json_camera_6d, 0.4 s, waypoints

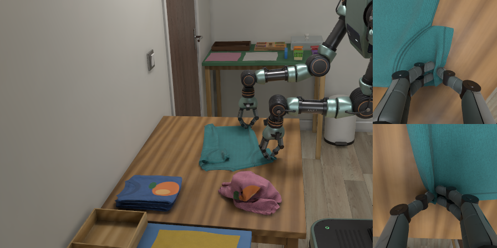R 299 5 2074, 5 92 38, -99 1 11, 3, tips 0 -10 146, 12 10 147, -12 10 146. L 348 127 1777, -2 84 54, 97 -10 21, 4, tips 0 12 146, 12 -9 147, -12 -9 146. Base. Camera 861, -7 -92 -39
{"right": {"position": [0.299, 0.005, 2.074], "rotation": [-0.093, 0.380, -0.920, -0.994, 0.012, 0.106], "gripper": 0.003, "thumb": [0.000, -0.010, 0.146], "index": [0.012, 0.010, 0.147], "middle": [-0.012, 0.010, 0.146]}, "left": {"position": [0.348, 0.127, 1.777], "rotation": [-0.230, -0.528, 0.817, 0.973, -0.103, 0.207], "gripper": 0.004, "thumb": [0.000, 0.012, 0.146], "index": [0.012, -0.009, 0.147], "middle": [-0.012, -0.009, 0.146]}, "base": [0.000, 0.000, 0.000]}

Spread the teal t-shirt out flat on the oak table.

{"right": {"position": [0.295, 0.006, 2.075], "rotation": [-0.093, 0.380, -0.920, -0.994, 0.015, 0.107], "gripper": 0.000, "thumb": [0.000, -0.008, 0.146], "index": [0.012, 0.002, 0.147], "middle": [-0.012, 0.004, 0.147]}, "left": {"position": [0.343, 0.131, 1.777], "rotation": [-0.229, -0.528, 0.818, 0.973, -0.105, 0.205], "gripper": 0.000, "thumb": [0.000, 0.006, 0.145], "index": [0.012, 0.000, 0.146], "middle": [-0.012, -0.002, 0.147]}, "base": [0.000, 0.000, 0.000]}
